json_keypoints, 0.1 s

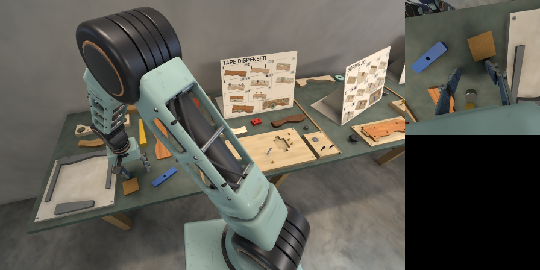R 353 363 27, 0 0 -100, -26 97 0, 72. Base. Camera -5 126 681, 62 -7 -78, -11 -99 0
{"arm": {"points": [352.6, 363.7, 147.0, 364.5, 318.8, 27.2, 341.0, 408.0, 26.9]}, "base": [0.0, 0.0, 0.000]}

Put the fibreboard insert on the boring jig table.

{"arm": {"points": [352.4, 363.4, 150.5, 364.5, 318.8, 30.5, 341.0, 408.0, 30.4]}, "base": [-0.1, -0.2, 0.000]}
